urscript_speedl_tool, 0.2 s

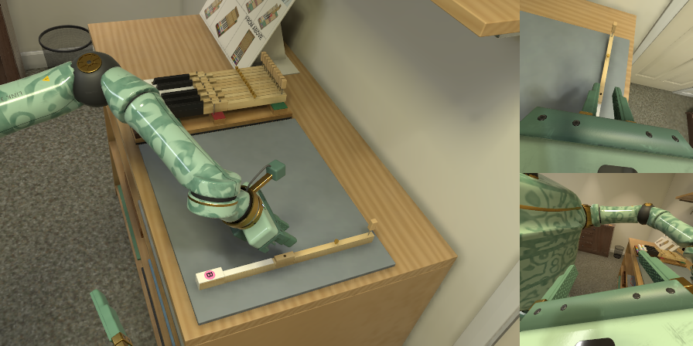R -189 574 299, -52 7 85, 78 -38 50, 110. L 117 697 575, 63 73 26, 37 0 -93, 24. Base. Camera 814, 7 69 72, 99 -10 0

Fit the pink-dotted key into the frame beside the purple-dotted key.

speedl(in_tool([0.000, 0.001, 0.002, 0.00, 0.00, 0.00]), a=5) # right
rq_move(0) # right
speedl(in_tool([0.000, -0.002, 0.000, 0.00, 0.00, 0.00]), a=5) # left
rq_move(199) # left
set_base([-0.001, 0.004, 0.01])
